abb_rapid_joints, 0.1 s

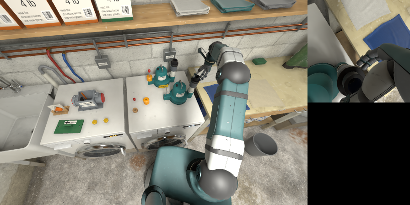R joints -1 58 57 65 50, 695 45 225, -39 46 -80, 52 -61 -60, 77, tips 15 1 125, 22 93 126, 4 92 125. Torso joints 792. Base. Head 15 58. Camera 7 191 879, 51 14 -85, 26 -97 0
MoveAbsJ [-0.8,58.0,56.6,65.4,50.5], vmax, fine, tool0;
g_MoveTo 77.3;
Set_thumb [14.8,0.5,124.6];
Set_index [21.5,93.1,125.5];
Set_middle [4.2,92.5,125.2];
Set_torso [791.6];
Set_base [0.0,0.0,0.0];
Set_head [15.0,58.0];

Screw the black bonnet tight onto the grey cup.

MoveAbsJ [-2.0,62.5,47.9,69.6,23.2], vmax, fine, tool0;
g_MoveTo 77.7;
Set_thumb [14.7,0.7,124.6];
Set_index [21.4,93.6,125.5];
Set_middle [4.2,92.7,125.2];
Set_base [-0.1,0.0,0.0];
Set_head [14.9,57.9];
